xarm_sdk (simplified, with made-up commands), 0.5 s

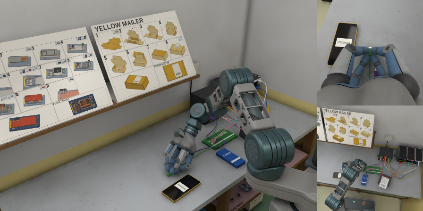R 185 -512 22, 70 9 -71, -41 -77 -50, 13, tips 0 -17 158, 16 0 157, 0 15 157, -15 0 156. Base. Camera 877 217 854, -57 -67 -47, -75 66 -1
arm.set_servo_cartesian([185.1, -512.1, 22.2, -144.8, -29.9, -47.4])
arm.set_gripper_position(70)
arm.move_thumb(0.0, -17.2, 157.5)
arm.move_index(16.4, 0.0, 157.2)
arm.move_middle(0.0, 15.0, 156.5)
arm.move_ring(-15.4, 0.0, 156.3)
base.move(0.0, 0.0, 0.0)

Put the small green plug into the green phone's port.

arm.set_servo_cartesian([186.8, -512.0, 16.6, -144.8, -29.8, -47.5])
arm.set_gripper_position(46)
arm.move_thumb(0.0, -26.5, 157.1)
arm.move_index(26.5, 0.0, 157.3)
arm.move_middle(0.0, 1.0, 151.4)
arm.move_ring(-1.1, 0.0, 151.4)
